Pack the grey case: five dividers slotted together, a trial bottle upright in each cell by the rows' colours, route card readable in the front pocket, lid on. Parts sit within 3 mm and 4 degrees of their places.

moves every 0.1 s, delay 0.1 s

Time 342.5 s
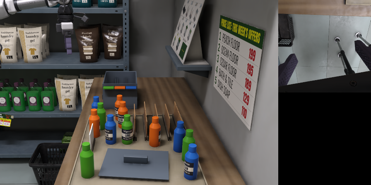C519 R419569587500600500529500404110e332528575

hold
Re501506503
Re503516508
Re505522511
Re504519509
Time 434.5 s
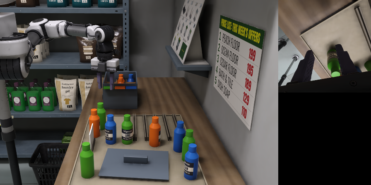C519 R463603555500600501597500475042e387546603

R492502456499498500500e524492496
R495503469499498500500
R497502482
hold
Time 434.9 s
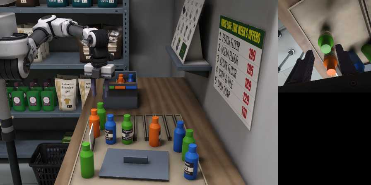C519 R460604536500600500598500478042e398543601

hold
hold
R500507500
R500514499500500499500
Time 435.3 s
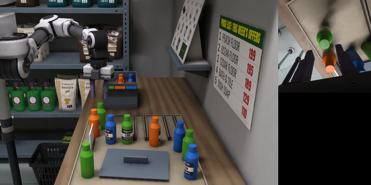C519 R460604534499600500598501479042e399543600

R500518499
R500519499
R500516499
R500512500
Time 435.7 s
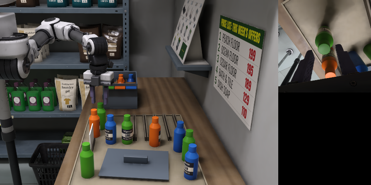C519 R460611534500600500598500479042e400546601

R500506500
hold
R500500500
R500500500500500500460
R500500500500500500460
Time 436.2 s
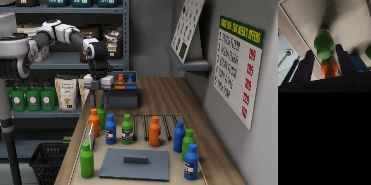C519 R460615534500600500598500479042e401548601

R500500500500500500460
hold
R500500500500500500466
hold
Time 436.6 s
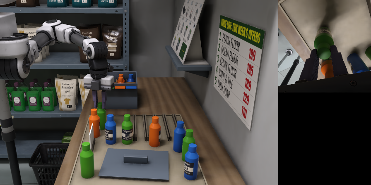C519 R460615534500600500598500479023e401548601

R500498500
R500492500
R500483500
R500469501e495484497
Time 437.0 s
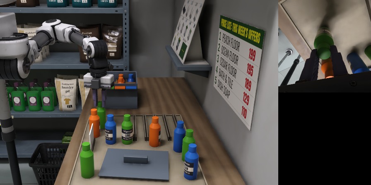C519 R460612534500600500598500479023e401547601

R500456501e493479496
R500450501e493477495
R501450504500499500500
R501456517500495500500
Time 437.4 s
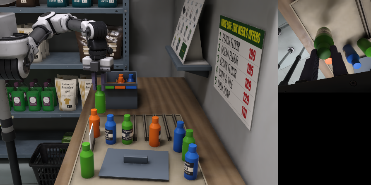C519 R460593534501600500598499479023e398539600

R501464531500491500500
R502477543500488500500
R502488550500486500500e470502502
R502495553500485500500e472503501
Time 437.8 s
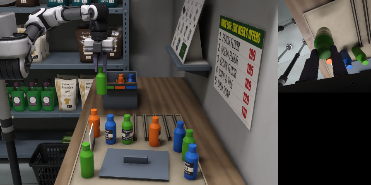C519 R461580549501600499600499493023e389536599

R502499553500485501500e476504501
R502500554501485500500e481504500
R502500554501485500500e483504500
R501500553501485500500e487503500
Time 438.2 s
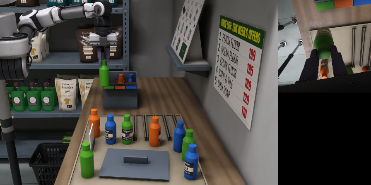C519 R461579572500600500599500516023e378538600

R502500553500485500500e491502500
R502500553500485500500e495502500
R502500553501485500500e499502500
R503500553501485500500e502500500
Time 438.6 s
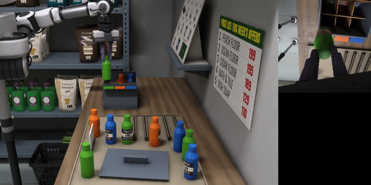C519 R462579596500600499592500538023e374539600

R503501553501485500500e505501501
R502501553501485500500e508500501
R502501553501485500500e511500501
R503501550501485500500e513501501
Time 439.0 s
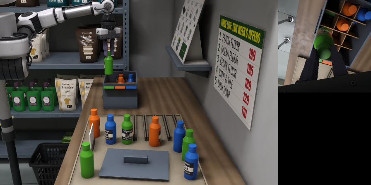C519 R462579619500600499581501558023e375540600

R503501546501487500500e517502502
R502502535501490500500e513501501
R502502523501493500500
R502501511
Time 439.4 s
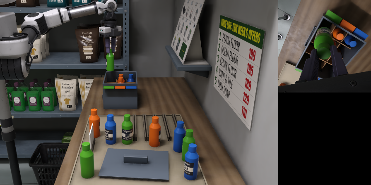C519 R462580637500600500569500572023e382540601

hold
hold
hold
R500506499500500499500
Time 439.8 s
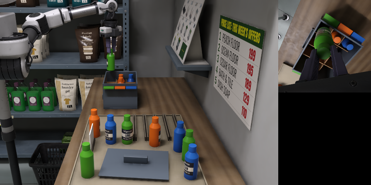C519 R463580638500600500568500573023e383540601

R501515498
R500525498
R500531499
R500535500e495516503
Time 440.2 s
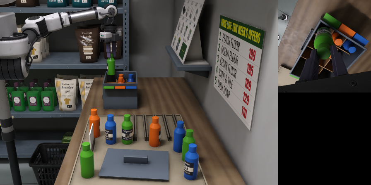C519 R463588638501600500568499573023e381544602

R500536500e496517503
R500536500e497517503
R500535500e496516502
R500530500e496514501
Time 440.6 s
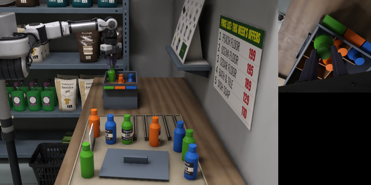C519 R463604638500600500568500573023e380552603

R500524500e498512501
R500518500e497509500
R500513500
hold
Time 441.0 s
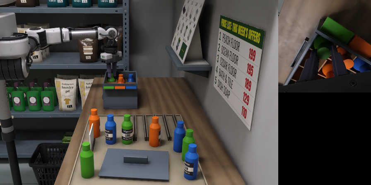C519 R463614638501600500568499573023e379557604

R500501499
R500500500500500499500
R500500500
R500501500500500500510
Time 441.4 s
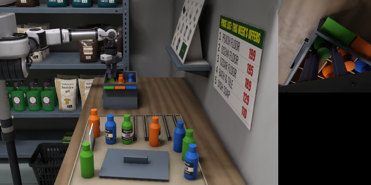C519 R463615638501600500568499573023e379558604

R500501500500500500507
hold
hold
R500499500
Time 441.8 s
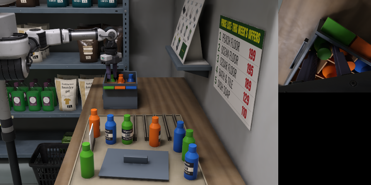C519 R463616638501600500568499573030e379558604

R500492500
R500485500
R500479498500501500500
R500476494500502500512
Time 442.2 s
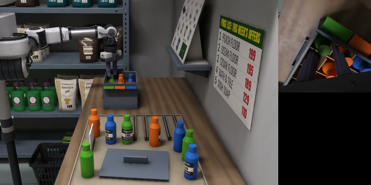C519 R463611638501600500569499573030e379557604

R499480480500506500500e493487498
R498487464500511500500e489489498
R496494453500514500500e485495498
R496498448499516500500e486498498
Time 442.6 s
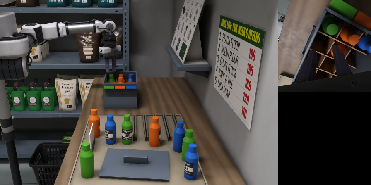C519 R462604627501600500577499564032e376552603

R496500447499517501500e489498498
R497500446500517501500e494499499
R497500446500516500500e496499499
R497500446499516500500e498500500
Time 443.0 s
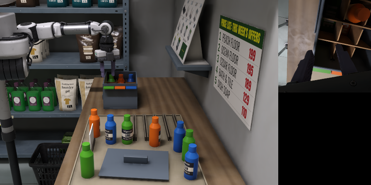C519 R461603603501600501590499543042e371551602

R497500446499517500500e504499500
R497500445500517500500
R497501445500517501500
R497501446499517501500
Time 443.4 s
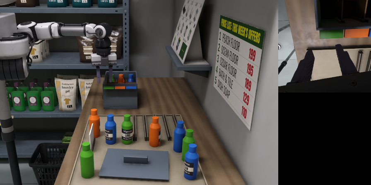C519 R460603579501600501598499519042e372550602

R497500446499517500500e517497502
R496500446499516500500e522495501
R496500446499516500500e528496500
R497501447499517500500e533497499
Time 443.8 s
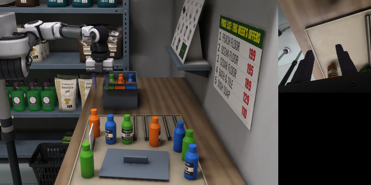C519 R458604556500600500600500494042e380549603

R497501447500517500500
R496501446500516500500
R496501448499516501500
R497502453499515501500
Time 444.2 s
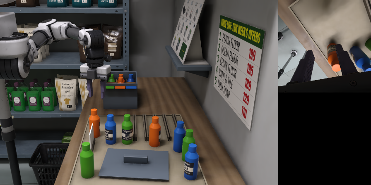C519 R457604532500600500595500469042e397547602

R498503464500511500500e535494490
R498503477500507500500
R499501489
R500500497499501500500
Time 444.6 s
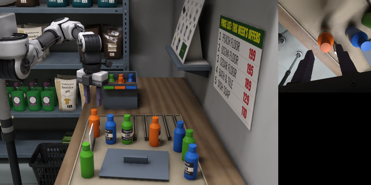C519 R456605518500600500589500455042e412545598

hold
hold
R500506500
R501513500
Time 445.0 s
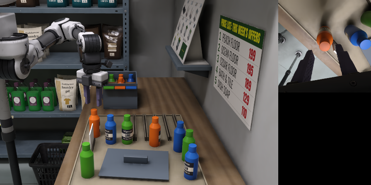C519 R456605518500600500589500455042e413546598

R501517501
R500519500
R500516500
R500511500
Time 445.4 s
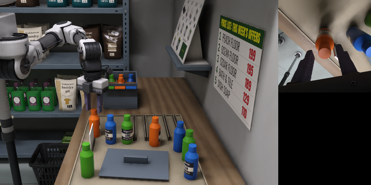C519 R456613518500600500589500455042e414549598

R500506500
hold
hold
R500500500500500500460
R500500500500500500460
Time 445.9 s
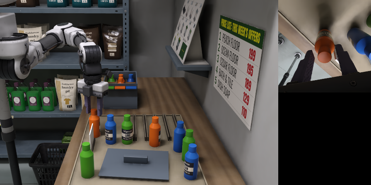C519 R456615518500600500589500455042e414551598

R500500500500500500460
R500500500500500500466
hold
hold
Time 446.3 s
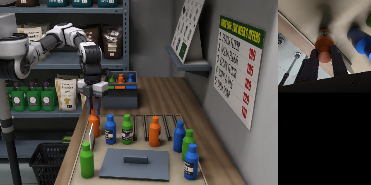C519 R456615518500600500589500455023e414551598

R500498500
R500492500
R500482500
R500467500e495481498
R500455501
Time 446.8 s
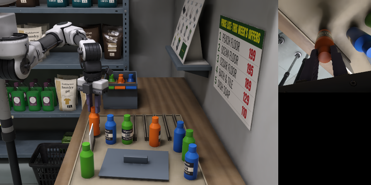C519 R456611518500600500589500455023e414549598

R501449502500499500500
R502449506500498500500
R505455519500494500500
R507465534500489500500
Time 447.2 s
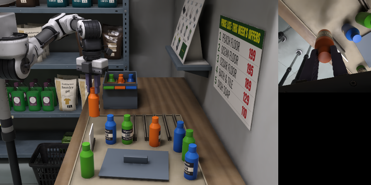C519 R457590520500600500590500456023e410540597

R509479545500486500500
R511490551500485500500e467503507
R512497553501484500500
R512499553501483500500
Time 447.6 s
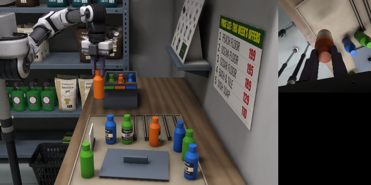C519 R460580538500600499597500474023e397539600

R512500553500483500500
R511500553500483500500
R511500553501484500500e485502501
R512501554501484500500e489500500
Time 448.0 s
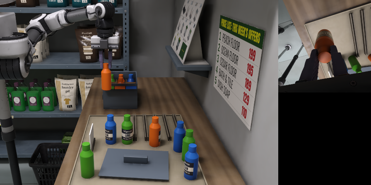C519 R465580561500600499600500500023e387542602

R512501554501483500500e493500500
R512501553501483499500e497500500
R512500553501483499500e501500500
R512500553501484500500e505500500
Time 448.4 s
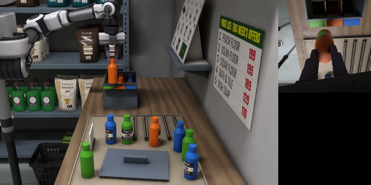C519 R470580584500600500597500525023e384542602

R512502551501484500500e509500500
R512502547500485500500e511501500
R509502536500489500500e510501500
R506503523501493500500e507501500
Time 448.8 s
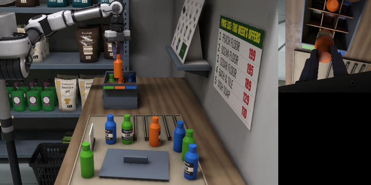C519 R474580607500600499588500547023e387543602

R504502511e503498499
Re502500500
hold
hold
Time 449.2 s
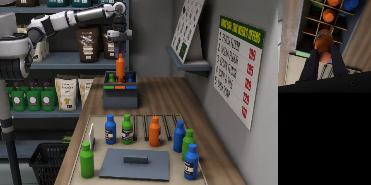C519 R476581613500600500585500552023e389543602

R500507499500499500500
R500515499500499499500
R500525500
R500531500e496514503
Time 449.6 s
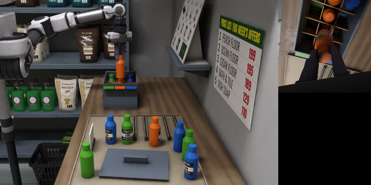C519 R476584613500600500585500553023e388545602

R500535500e498515503
R500536500e498517503
R500536500e498518503
R500534500e498516502
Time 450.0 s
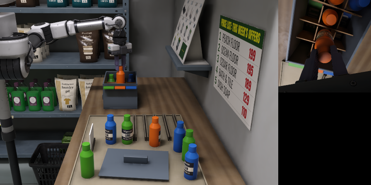C519 R476599613501600500585499553023e387552604

R500529500e498512501
R500524500
R500517500
R500512500
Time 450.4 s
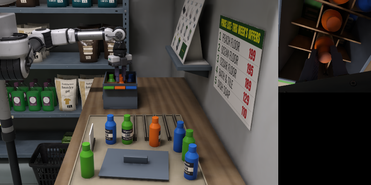C519 R476613613501600500585499553023e386558604

R500506500
hold
hold
R500500500500500500511
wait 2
